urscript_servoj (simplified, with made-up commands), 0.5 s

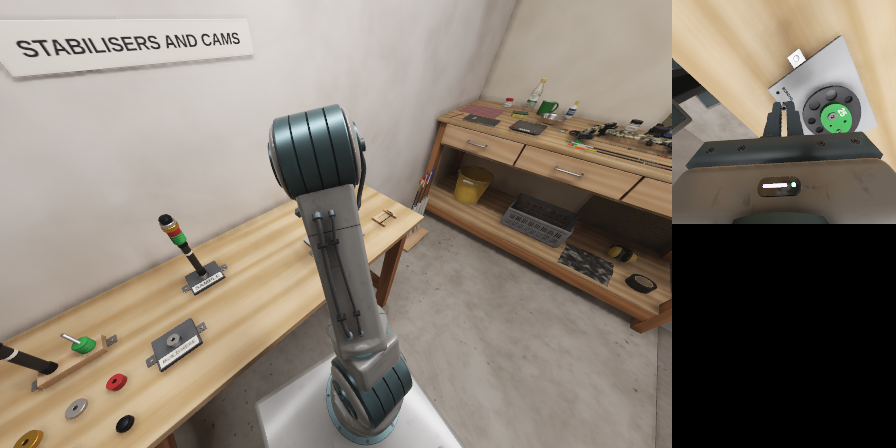R joints -7 21 -30 119 16 45 75, 458 -135 74, 0 2 -100, 95 -32 0, 7. Torso joints 447. Base. Camera -5 108 644, 63 -37 -68, -51 -86 0
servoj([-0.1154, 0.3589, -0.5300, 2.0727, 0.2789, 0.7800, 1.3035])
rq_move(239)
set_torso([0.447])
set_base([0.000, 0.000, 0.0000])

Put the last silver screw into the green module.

servoj([0.1236, 0.4592, -0.3438, 1.8322, 0.2055, 0.8869, 0.5178])
rq_move(255)
set_base([0.000, 0.000, -0.0003])
